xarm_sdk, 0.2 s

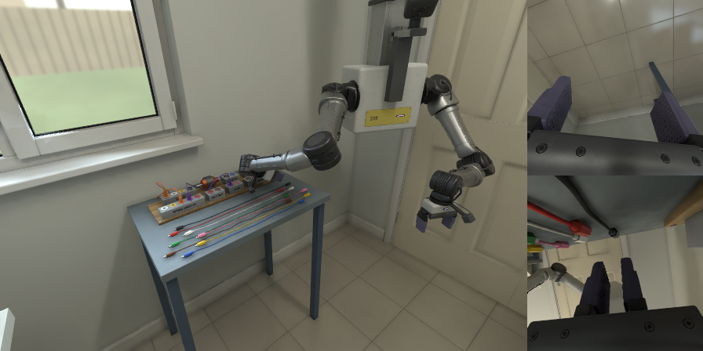R 100 -492 862, -34 78 -53, -92 -40 0, 17. L 449 8 766, 0 0 -100, 0 -100 0, 94. Base. Camera 1133 -693 1371, -90 12 -43, 15 99 -5
right.set_servo_cartesian([99.6, -491.9, 862.3, 179.5, 57.8, -67.1])
right.set_gripper_position(155)
left.set_servo_cartesian([448.5, 8.3, 765.5, -180.0, 0.0, 0.0])
left.set_gripper_position(850)
base.move(0.0, 0.0, 0.0)

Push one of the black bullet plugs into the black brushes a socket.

right.set_servo_cartesian([91.9, -476.3, 850.3, 180.0, 58.3, -64.7])
right.set_gripper_position(110)
base.move(-0.1, -0.1, 0.0)
